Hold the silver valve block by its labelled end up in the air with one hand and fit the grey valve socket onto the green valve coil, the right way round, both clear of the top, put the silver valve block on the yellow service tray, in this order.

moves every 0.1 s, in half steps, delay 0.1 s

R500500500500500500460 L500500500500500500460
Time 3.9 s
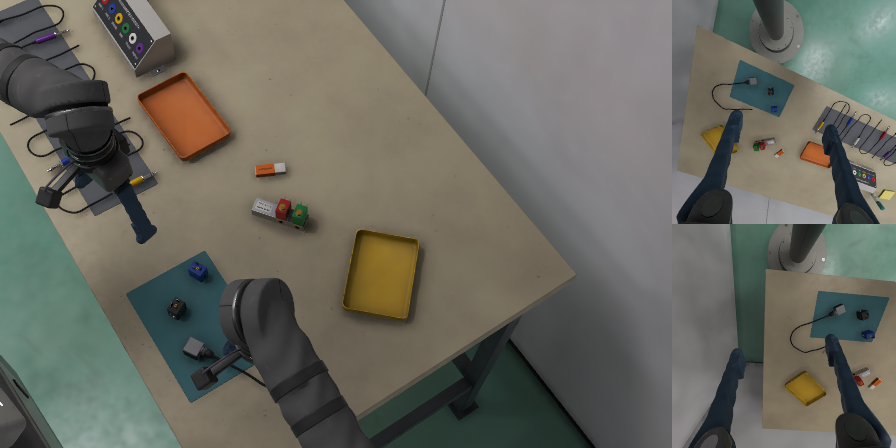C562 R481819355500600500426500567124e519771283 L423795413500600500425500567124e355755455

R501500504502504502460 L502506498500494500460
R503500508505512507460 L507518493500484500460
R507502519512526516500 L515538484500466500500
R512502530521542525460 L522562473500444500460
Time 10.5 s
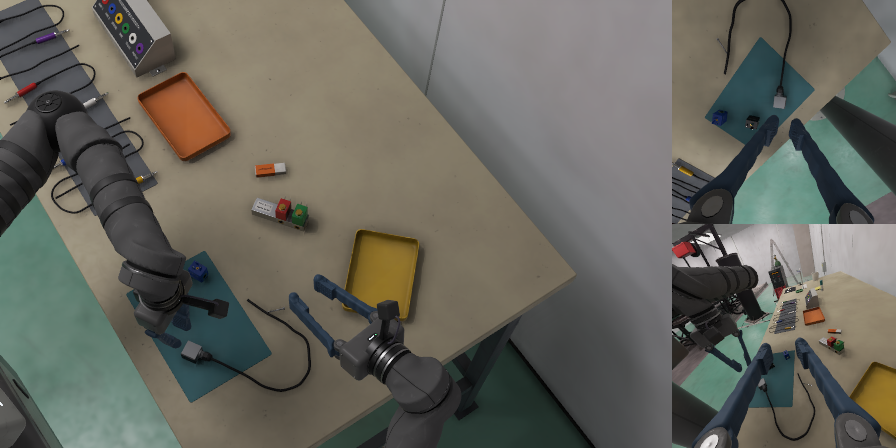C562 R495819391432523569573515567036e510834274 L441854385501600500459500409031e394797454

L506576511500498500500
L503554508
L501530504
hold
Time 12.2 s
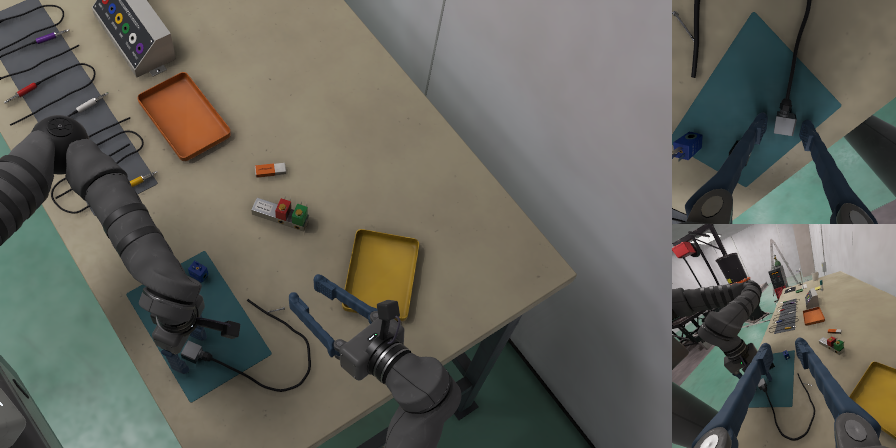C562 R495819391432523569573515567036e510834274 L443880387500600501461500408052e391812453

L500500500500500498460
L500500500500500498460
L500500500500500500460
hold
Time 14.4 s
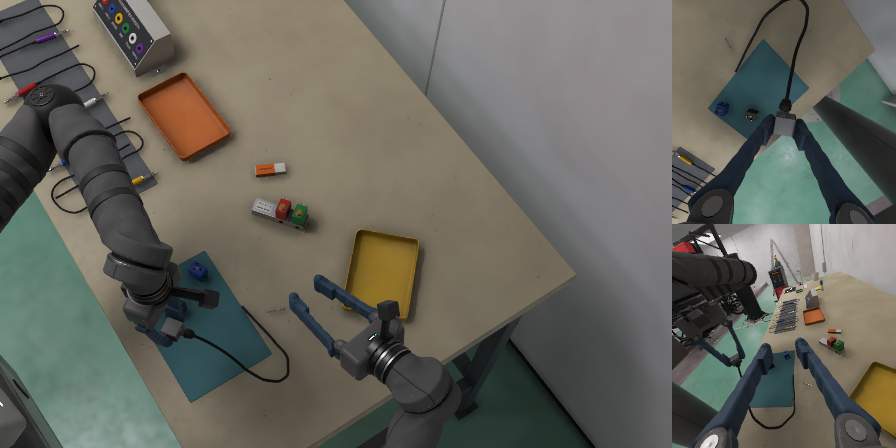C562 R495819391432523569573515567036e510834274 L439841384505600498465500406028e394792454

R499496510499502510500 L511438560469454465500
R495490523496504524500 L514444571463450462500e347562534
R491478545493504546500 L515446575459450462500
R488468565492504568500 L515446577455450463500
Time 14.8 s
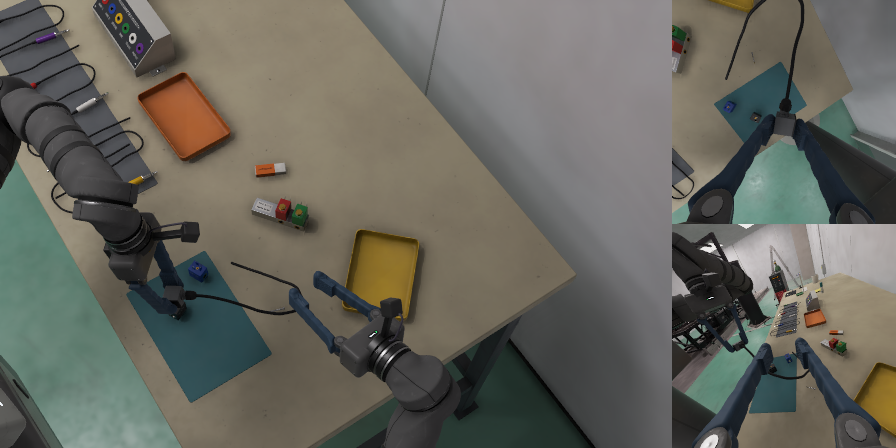C562 R494817394431516570572525565036e509837277 L441828395530594482492484402028e367799461

R486460581490502583500 L519446580453452465500
R485458589487500591500 L523442580452454467500
R485456591486494593500 L533436580454460471500
R487456591488488593500 L543428579457466473500
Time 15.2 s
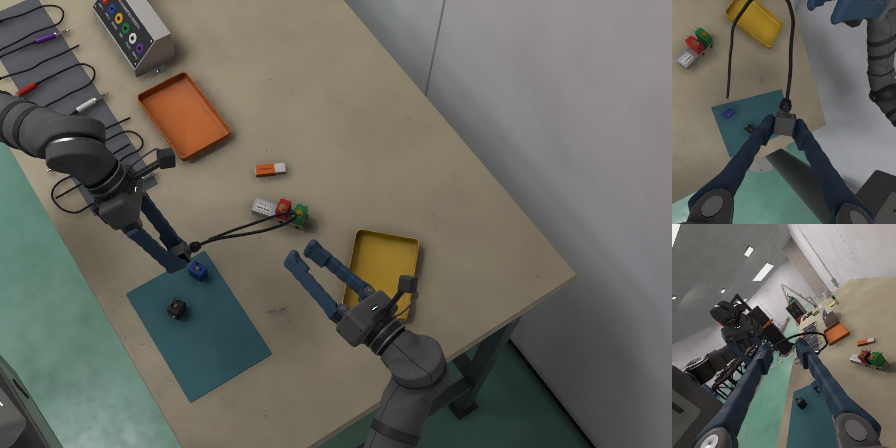C562 R492811407430490570554557562036e504843288 L444820407551581470510460409028e348806461

R487458589488480593500 L557420581461472478500
R487458589491476590500 L566414585464478481500
R483456584492474580500 L573410583466480483500
R478456580494478566500 L573410583468482485500
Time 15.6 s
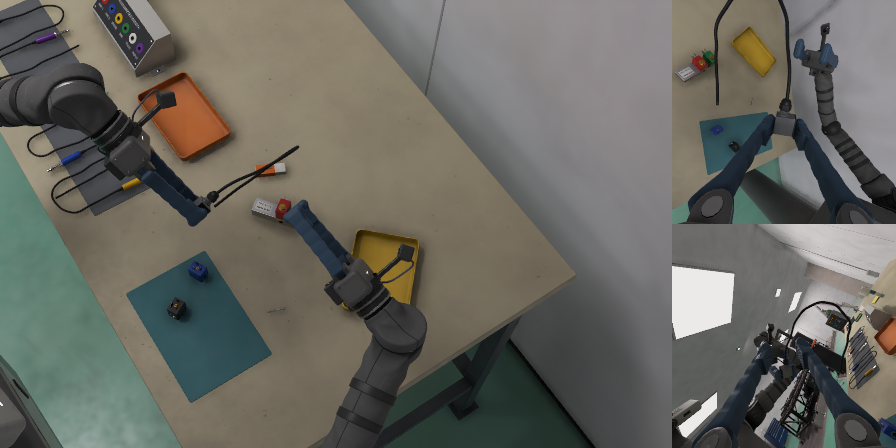C562 R490804422436457564508579561036e494848306 L454806421565566462518438423028e342809460

R468452568498484544500 L568414575470484487500
R461452561498492526500 L561424566473486488500
R458452552 L547442551481488491500
R457456546 L531462535487492492500
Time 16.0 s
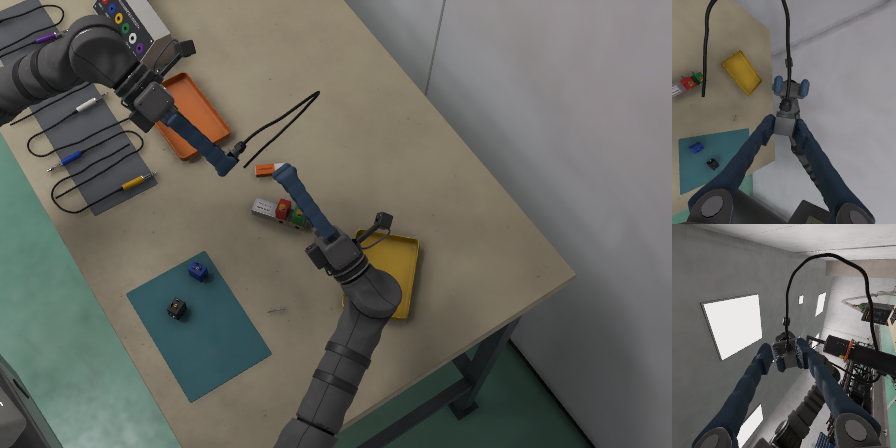C562 R485796434443443559482579559036e486847321 L465792434573554458519424437028e351809461

R464464535 L515480518
R474474526 L507492507
R488486514
hold
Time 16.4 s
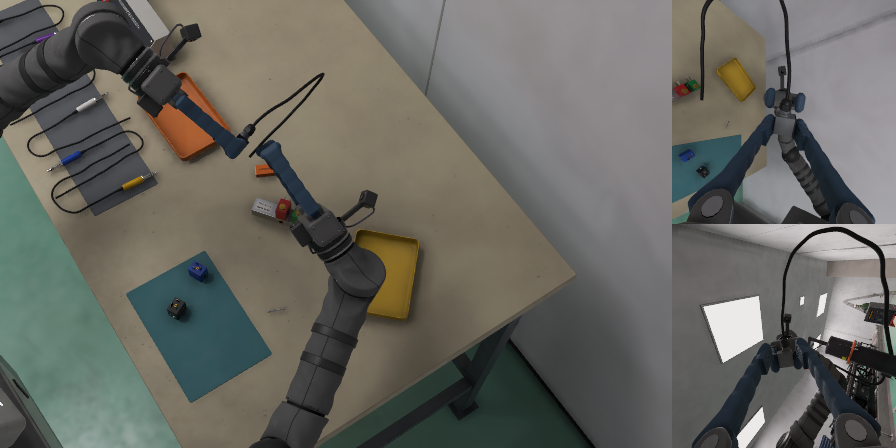C562 R479790440443442559481579559036e483845326 L468788437575550457519421441028e354809461

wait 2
R500500500
R498498502
R495494505
R488488512
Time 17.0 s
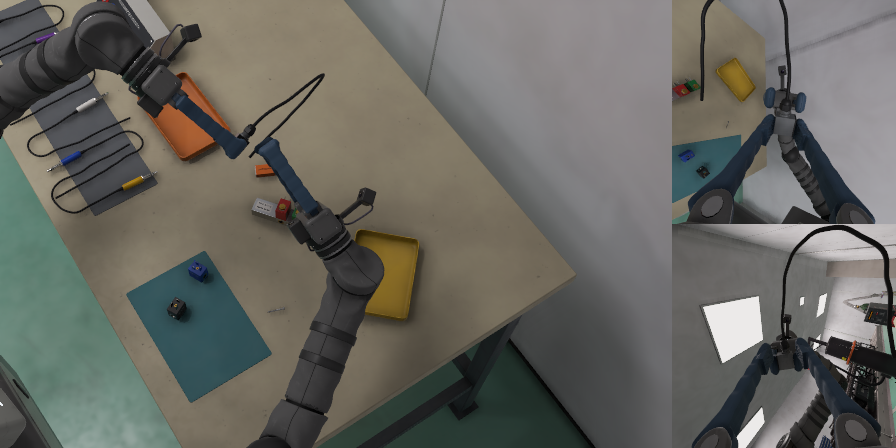C562 R478789440443442559481579559036e483845327 L468788437575550457519421441028e354809461

R481482519
R476476525
R474474528
R476476527500502500500
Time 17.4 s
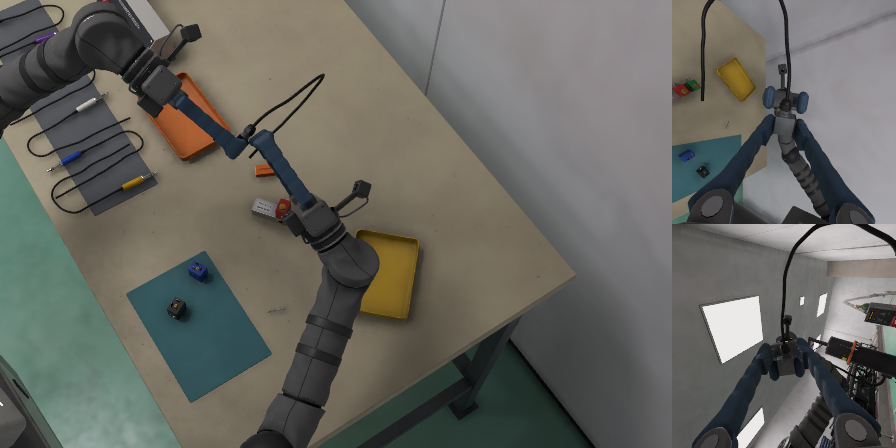C562 R476787443443442559481579559036e482843329 L468788437575550457519421441028e354809461

R481480519
R488488512
hold
hold
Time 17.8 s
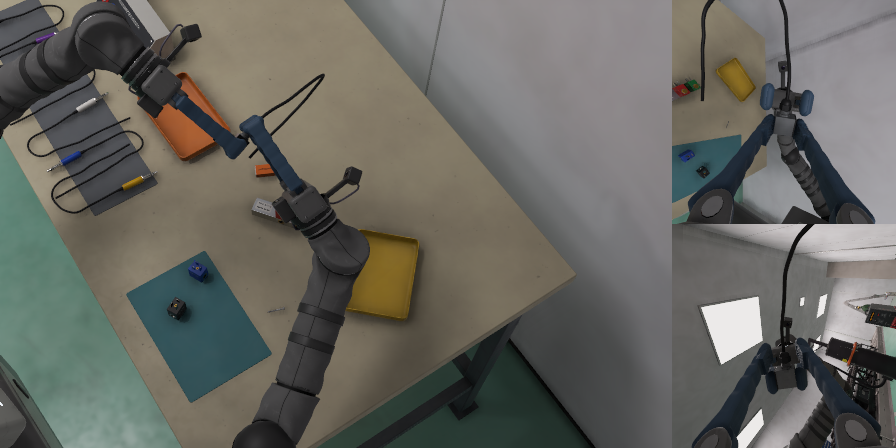C562 R472783447444442559482579559036e480841333 L468788437575550457519421441028e354809461

R500500500
R500500500500500500464
hold
hold
hold
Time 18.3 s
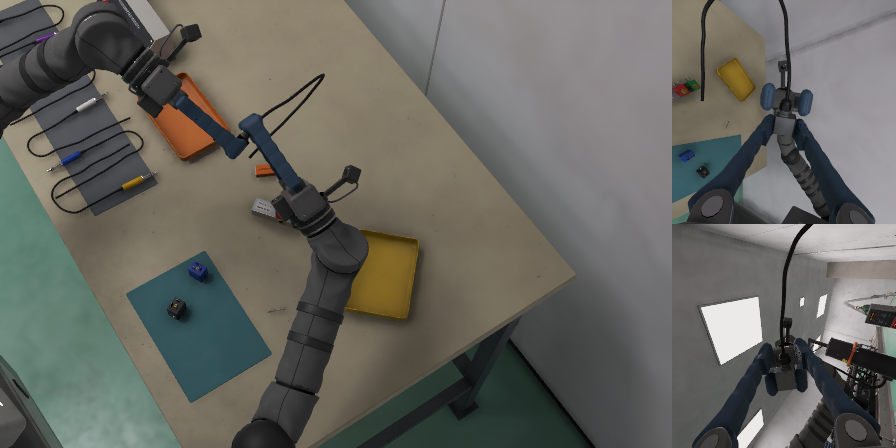C562 R472783447444442559482579559023e480841333 L468788437575550457519421441028e354809461

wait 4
L500500500500500500527
hold
hold
hold
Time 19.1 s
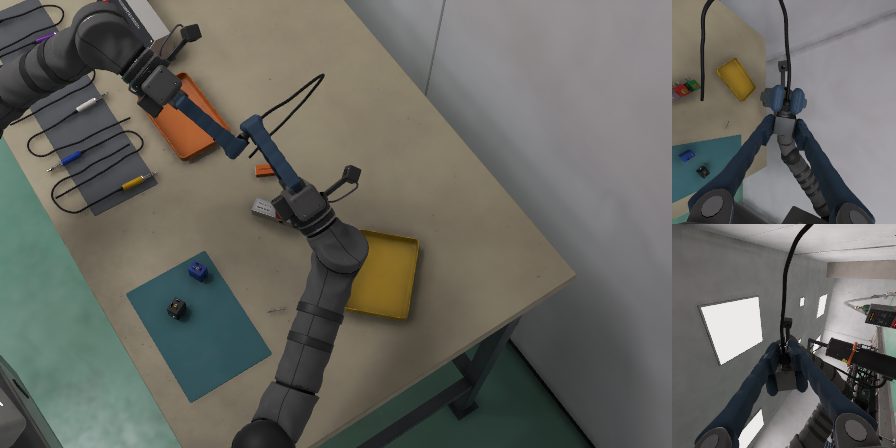C562 R472783447444442559482579559009e480841333 L468788437575550457519421441028e354809461

hold
hold
L495496503
L489492506
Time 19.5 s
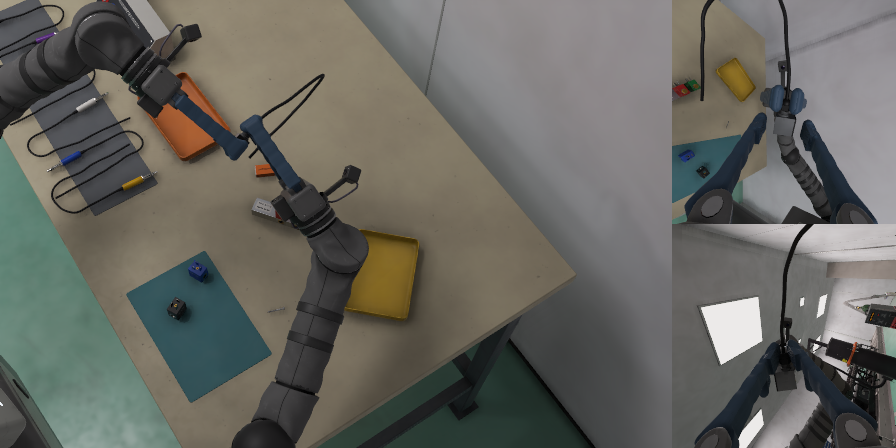C562 R472783447444442559482579559009e480841333 L468788437575550457519421441055e354809461

L476484515
L460476522
R504502499501502496500 L455484532506502501500
R510506498501506492500 L458506536516506504500
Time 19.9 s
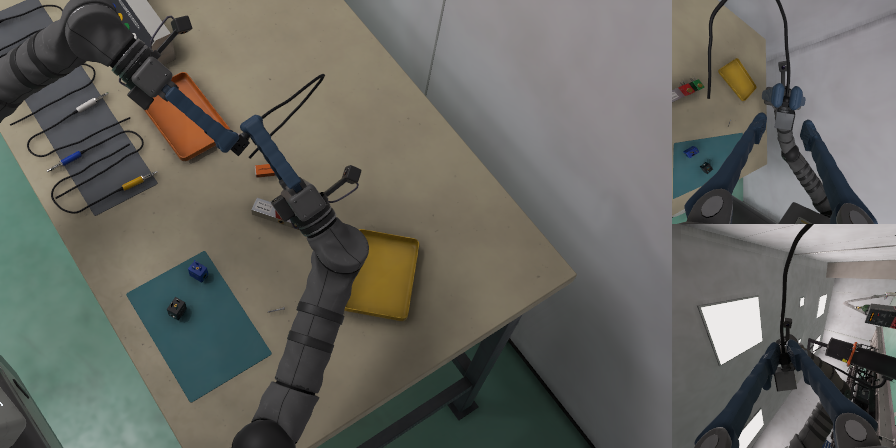C562 R472783447444442559482579559009e480841333 L463786440575550458519422441055e352807461

R525518494505512482500 L476544539529514508500
R542532488506520473500 L496584540543520512500
R561544485510526461500 L510614540552528516500
R573552483511532451500 L518630539556532516500
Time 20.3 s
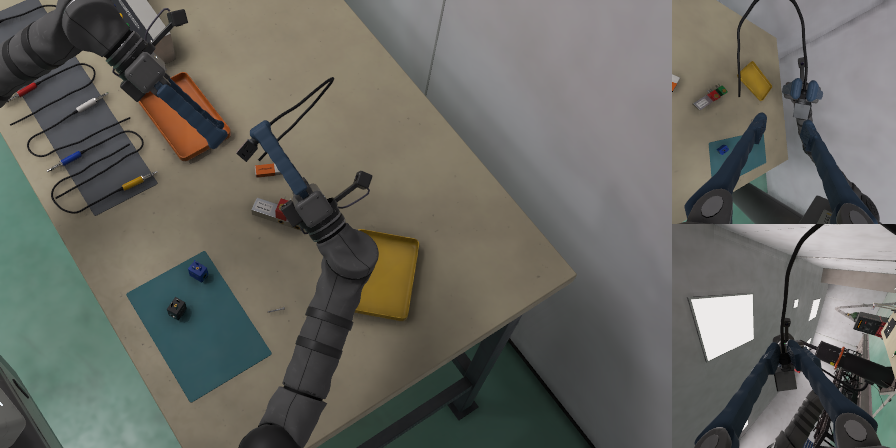C562 R477787446443447563496578562009e483841331 L460794446570561461516434426055e348804461

R577554483512532445500 L518634539556534518500
R577554485513532441500 L518636539554536520500
R572550488513530439500 L518636539551538522500
R570544494513528439500 L520636539549540523500
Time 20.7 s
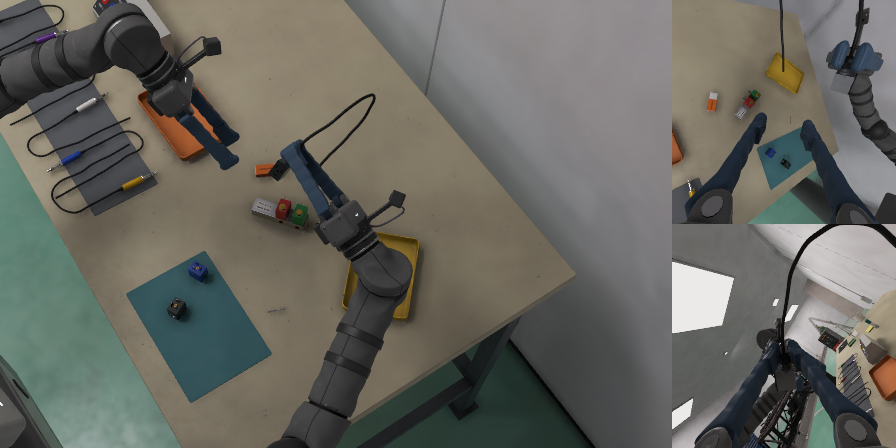C562 R490796443440461570532569565009e490838325 L463817453555578471504463407055e352803462

R567542498511526437500 L520634539549542525500
R565542499511524437500 L518632539547544527500
R565542499512520435500 L519630537541542526500
R565540499512518435500 L520628531533538523500
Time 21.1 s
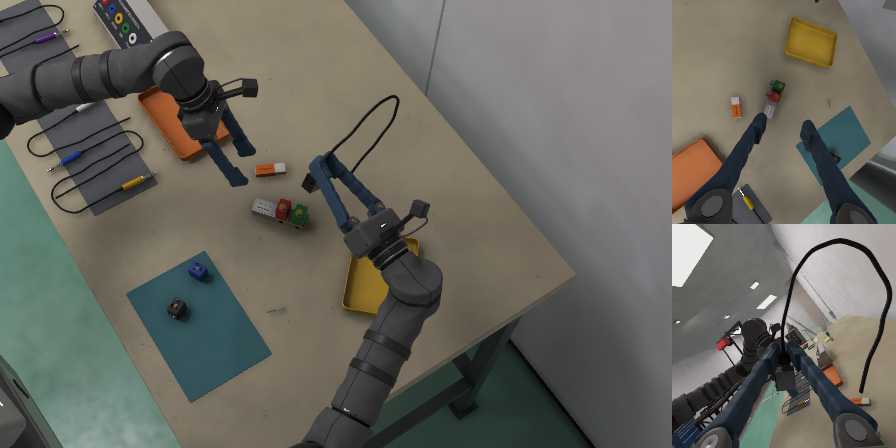C562 R501803443440478577563546562009e497832322 L467840460536592483483488402055e362802462

R563538499511514437500 L521620521526528518500
R559536499511512441500 L521610509517518511500
R549530499509510451500 L520588501
R536522499506506462500 L514566498
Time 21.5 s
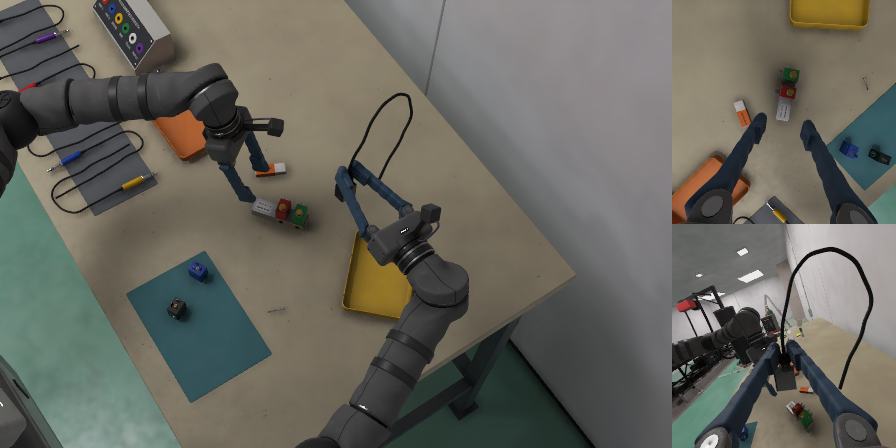C562 R512810442442494581580515558009e501824322 L470860463525597491468499405055e371805460

R522514499504504476500 L510538498502500500500
L504520499
hold
hold
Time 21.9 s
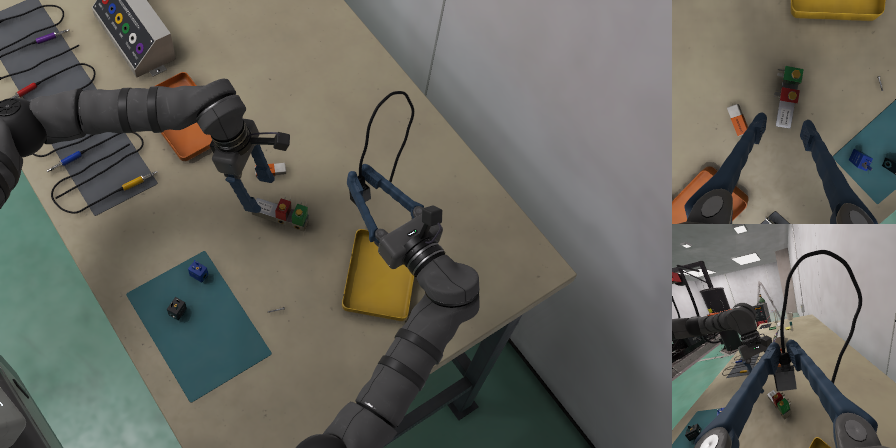C562 R515812442443500582582502557009e503820322 L472867463524597492467500406055e373809459

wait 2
L502506498
R500500500 L505516497
L509530495e507524493
L511542494
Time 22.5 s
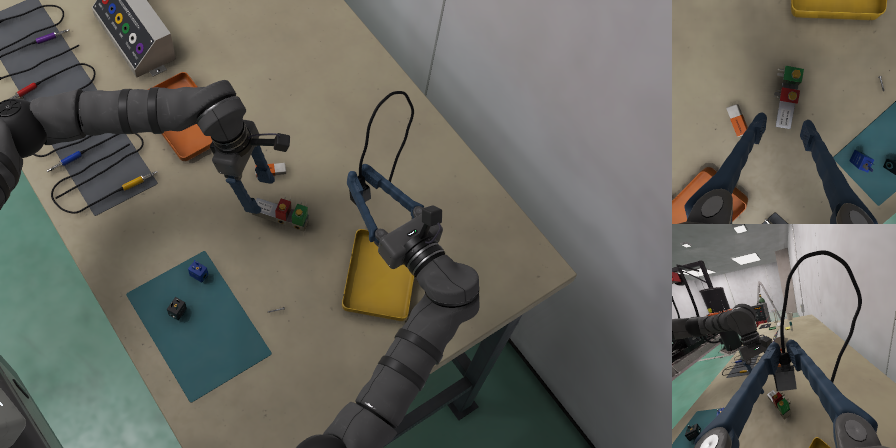C562 R515812442443500582582503557009e503820322 L472868463524597492467500406055e373810459

L513552492500502498500
L515552492
L511544494
L509530495
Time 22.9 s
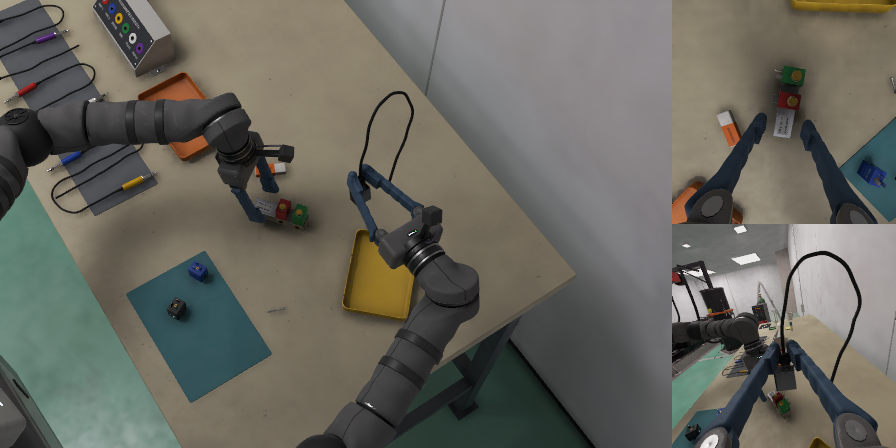C562 R515812442443500582582503557009e503820322 L475877461525597492466500406055e376816457

L505518497
hold
hold
L500500500500500500460
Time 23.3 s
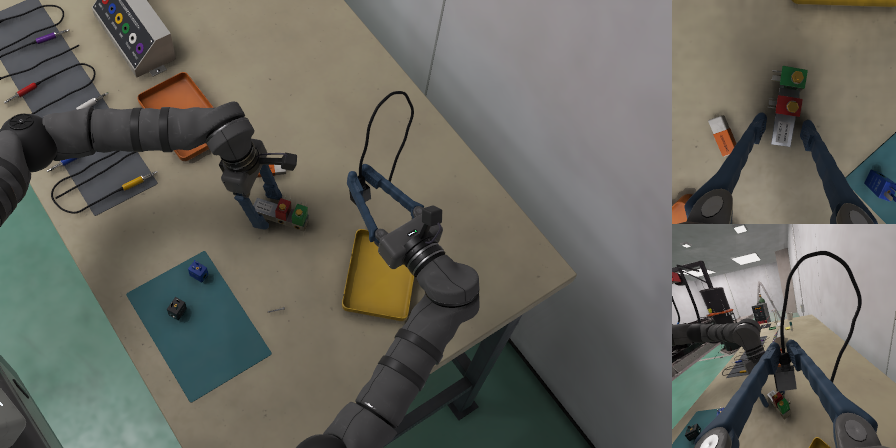C562 R515812442443500582582503557009e503820322 L475880461525597492466501406055e376817456

L500500500500500500460
L500500500500500500460
L500500500500500500460
L500500500500500500469
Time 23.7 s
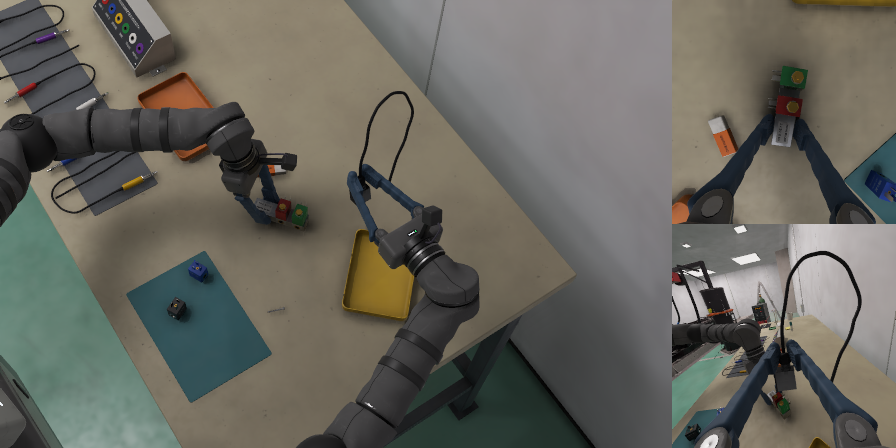C562 R515812442443500582582503557009e503820322 L475880461525597492466501406029e376817456

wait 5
R502502502501500496500 L500490500
R503506505501500492500 L500480500
R505512509502500486500 L502458500
R506520511503502480500 L504440501498502498500
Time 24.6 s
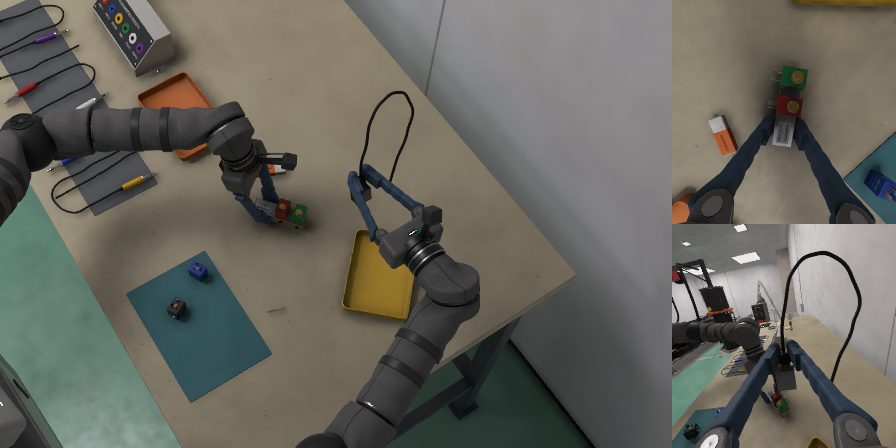C562 R516813443443501582582500557009e503819323 L475879461524597492466501406029e376815457

R508528517504502474500 L510424498497508493500
R505532523504502472500 L521418495496518489500
R500532526504502472500 L540420492495534481500
R494532527504502476500 L556426488492548471500
